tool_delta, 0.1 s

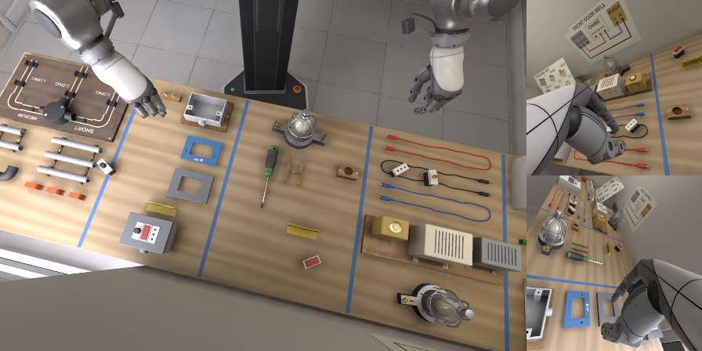R -258 592 346, 0 100 0, 72 0 -69, 23, tips 14 23 134, 16 78 135, 7 47 80, -11 43 71. L 394 593 359, 0 100 0, -28 0 96, 7, tips 16 -34 134, 16 -67 136, 6 -47 80, -11 -44 71. Base. Camera 1675, 2 96 28, 100 -2 0

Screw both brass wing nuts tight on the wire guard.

done
